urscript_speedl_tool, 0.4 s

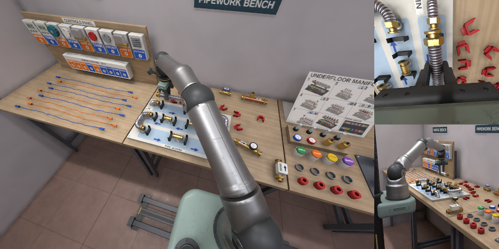R -115 578 636, 0 100 0, 28 0 96, 25. Base. Camera 708, 0 81 59, 100 0 0

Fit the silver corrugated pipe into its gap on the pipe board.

speedl(in_tool([0.000, 0.000, 0.038, 0.00, 0.00, 0.00]), a=5)
rq_move(255)
set_base([0.000, 0.001, 0.000])
